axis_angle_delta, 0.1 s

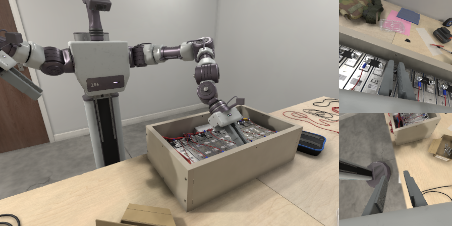R 469 -246 301, 0 59 -81, 100 0 0, 40. L 754 286 116, 79 7 -61, 9 -100 0, 11. Camera 1075 -174 443, -81 46 -38, 49 87 -1

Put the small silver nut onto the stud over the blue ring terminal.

right position: 0.0 0.0 0.0
left position: 0.0 -0.1 -0.2; rotation: -0.20 0.98 -0.01 0.5; gripper: 2.1
